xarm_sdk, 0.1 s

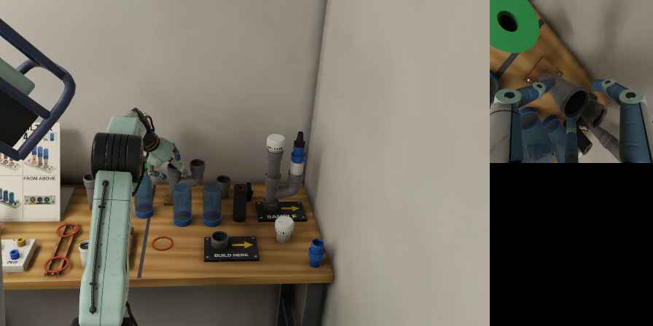R 650 162 119, 53 -23 -82, 46 -73 51, 70, tips 0 -43 146, 37 21 147, -37 22 147. Base. Camera -528 -415 896, 83 24 -50, 30 -95 4
arm.set_servo_cartesian([649.9, 162.4, 119.2, 148.2, -16.3, 42.4])
arm.set_gripper_position(416)
arm.move_thumb(0.0, -42.5, 146.4)
arm.move_index(37.2, 21.4, 146.5)
arm.move_middle(-37.1, 21.5, 146.5)
base.move(0.0, 0.0, 0.0)

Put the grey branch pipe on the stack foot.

arm.set_servo_cartesian([649.1, 161.8, 114.1, 148.2, -16.3, 42.5])
arm.move_index(37.5, 21.0, 146.6)
arm.move_middle(-37.0, 21.0, 146.6)
base.move(-0.1, 0.1, 0.0)
